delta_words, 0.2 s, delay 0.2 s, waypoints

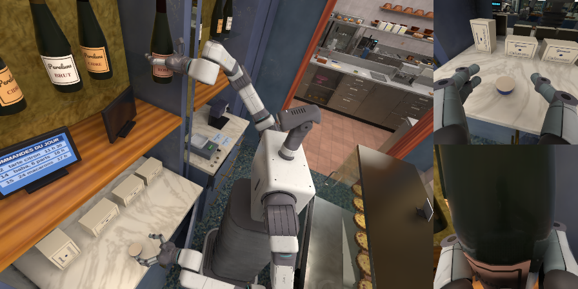R -197 275 783, -85 3 52, 52 1 85, 40, tips 0 -33 144, 12 24 144, -12 25 145. L -184 992 356, -92 27 27, 28 0 96, 87, tips 0 53 146, 12 -52 147, -12 -52 147. Camera 2013, 10 66 74, 99 -15 0

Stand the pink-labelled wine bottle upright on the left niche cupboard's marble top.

R right 20 down 38 near 23 tipnear 1 tipright 1 close 15t500524493i500485497m500484496 L near 1 tipaway 0 open 1t500500500i500500500m500500500
